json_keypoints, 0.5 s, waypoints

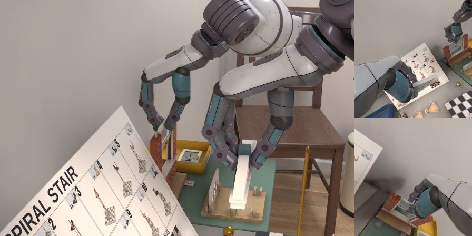R 768 -68 926, 5 0 -100, 100 -3 5, 1, tips 21 47 153, 33 68 155, 9 68 154. L 584 256 1019, 7 -1 -100, -100 4 -7, 11, tips 22 -42 153, 34 -73 154, 8 -74 155. Camera 555 933 1336, 17 -91 -37, -98 -19 1
{"right": {"points": [761.9, -68.1, 1045.8, 757.7, -68.1, 925.5, 778.7, -68.7, 926.6], "thumb": [21.2, 46.5, 152.9], "index": [33.3, 68.1, 154.7], "middle": [9.1, 67.9, 154.2]}, "left": {"points": [575.0, 256.3, 1138.5, 568.3, 256.2, 1017.7, 599.3, 255.0, 1020.0], "thumb": [22.0, -41.6, 152.7], "index": [34.1, -72.6, 154.5], "middle": [8.4, -73.6, 155.2]}}

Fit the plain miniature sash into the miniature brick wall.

{"right": {"points": [761.7, -68.0, 990.4, 757.9, -68.0, 870.1, 777.9, -68.5, 871.1], "thumb": [22.6, 59.5, 148.8], "index": [32.0, 61.5, 152.3], "middle": [8.4, 61.5, 151.3]}, "left": {"points": [575.0, 256.4, 1138.1, 573.7, 256.1, 1017.7, 593.6, 255.3, 1019.1], "thumb": [23.1, -56.0, 148.1], "index": [32.5, -65.6, 151.8], "middle": [8.0, -66.4, 152.6]}}
